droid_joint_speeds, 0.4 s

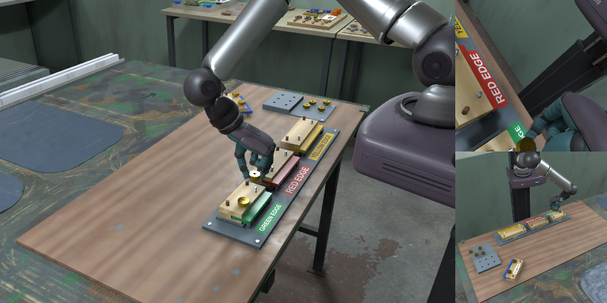R joints 5 66 51 100 -44 81 -150, 354 158 95, 0 1 -100, -78 -62 0, 9, tips 16 29 124, 15 63 125, 7 45 63, -10 42 56, -22 42 51. Torso joints 779. Base. Camera -96 808 602, 55 -67 -50, -77 -64 1

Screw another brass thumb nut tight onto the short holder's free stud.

[0.01, 0.00, 0.00, 0.00, 0.00, 0.00, 0.00, 1.00, 0.000, 0.000, 0.000, 0.000, 0.000, 0.000, 0.000, 0.000, 0.000, 0.000, 0.000, 0.000, 0.000, 0.000, 0.000, 0.000, 0.000, 0.000, 0.000]
